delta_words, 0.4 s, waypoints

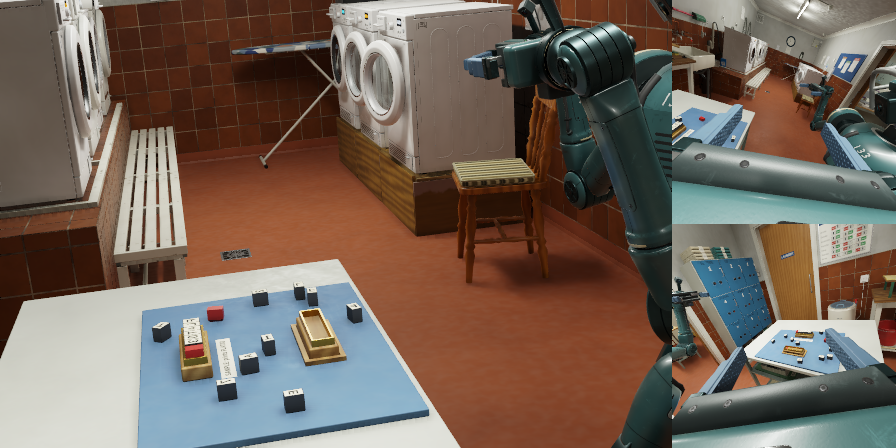R 280 210 1745, -75 9 -66, -66 0 75, 110. L 220 132 1157, -18 7 98, 98 -11 18, 110. Base. Camera 617, -2 27 96, 100 8 0

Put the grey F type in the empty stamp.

R left 1 down 1 away 1 tipaway 0 L left 2 away 1 tipaway 0 B562451458
